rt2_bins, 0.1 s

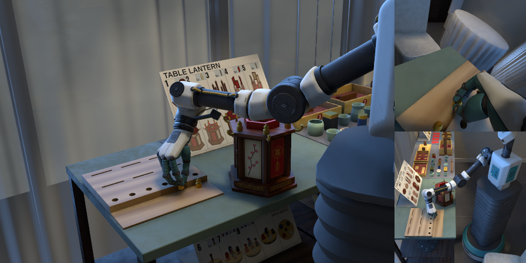R 570 -142 44, -13 4 -99, 24 97 0, 5, tips 15 36 124, 23 52 125, 6 59 125, -10 40 63, -21 40 56. Base. Camera -19 811 611, 45 -82 -36, -88 -47 -5

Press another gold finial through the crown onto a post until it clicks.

0 127 128 131 128 128 128 255 128 128 128 128 128 128 128 128 128 128 128 128 128 128 128 128 128 128
